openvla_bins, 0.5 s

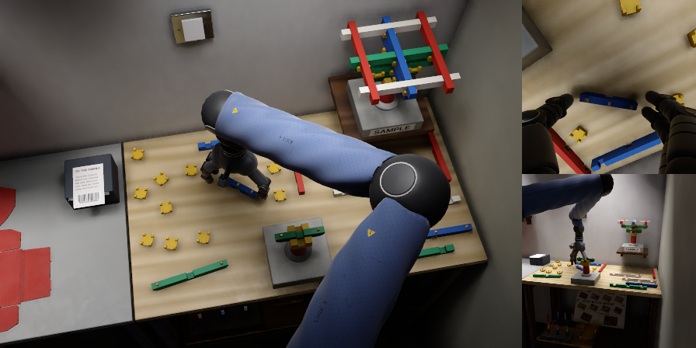R -61 24 1457, 0 46 89, -92 -35 18, 120, tips 0 -72 177, 15 71 178, -15 70 178. Base. Camera 1343, -1 -47 -88

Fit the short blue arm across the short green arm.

128 134 140 128 128 128 201 128 128 128 128 128 128 128 128 128 128 128 128
